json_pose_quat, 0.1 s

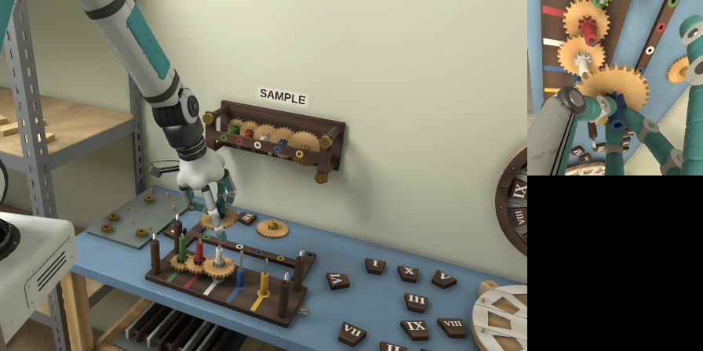R 449 -269 185, 24 -28 -93, 55 -75 36, 10, tips 0 -12 143, 90 -29 145, 9 10 145, -9 11 145, -89 -29 145. Base. Camera -422 -462 688, 90 10 -43, 14 -99 6
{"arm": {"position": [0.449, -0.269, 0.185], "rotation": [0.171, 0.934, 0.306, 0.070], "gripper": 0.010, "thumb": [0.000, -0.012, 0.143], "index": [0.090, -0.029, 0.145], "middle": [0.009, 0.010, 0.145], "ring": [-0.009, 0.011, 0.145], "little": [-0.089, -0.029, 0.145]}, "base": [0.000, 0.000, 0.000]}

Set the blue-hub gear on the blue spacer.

{"arm": {"position": [0.421, -0.297, 0.191], "rotation": [0.149, 0.933, 0.320, 0.063], "gripper": 0.000, "thumb": [0.000, -0.005, 0.140], "index": [0.089, -0.029, 0.146], "middle": [0.001, 0.004, 0.140], "ring": [-0.003, 0.005, 0.141]}}
